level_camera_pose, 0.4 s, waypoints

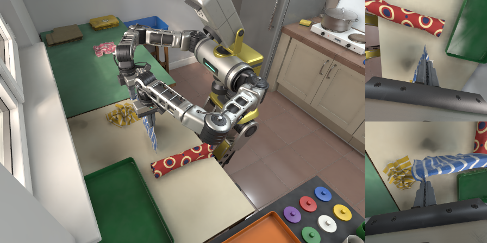R -224 673 818, 0 100 0, 49 0 -87, 1. L -125 692 662, 1 100 0, -87 0 -49, 3. Base. Camera 919, 0 72 70, 100 0 0
R444668455500600500549500413001 L469673415501600500413500451003 B500500500

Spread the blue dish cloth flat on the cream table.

R448676457500600500549500413000 L472680417501600500413500451006
